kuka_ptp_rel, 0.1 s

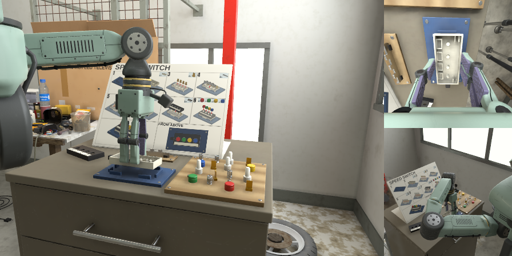R joints -72 100 77 126 70 97 24, 579 48 47, -8 0 -100, -98 -18 8, 51. Torso joints 578. Base. Camera 81 -338 246, 88 42 -22, 44 -90 1

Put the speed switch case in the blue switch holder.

PTP_REL {A1 0.09, A2 0.06, A3 0.06, A4 0.05, A5 0.15, A6 -0.02, A7 -0.07}
GRIP(40.0)
